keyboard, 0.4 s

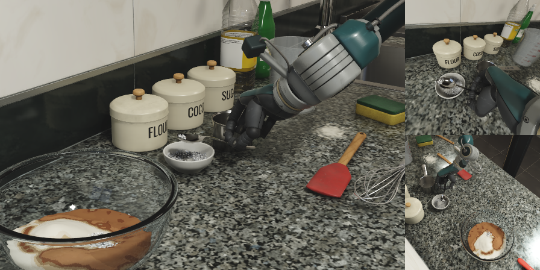R 52 352 805, -49 87 -6, -16 -2 99, 0, tips 17 37 106, 19 53 108, 6 45 66, -10 42 59, -22 40 53. Camera 391, 1 38 92, 100 -2 0

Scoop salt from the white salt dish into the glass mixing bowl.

> a18 r30 s21 k2 q11 j1
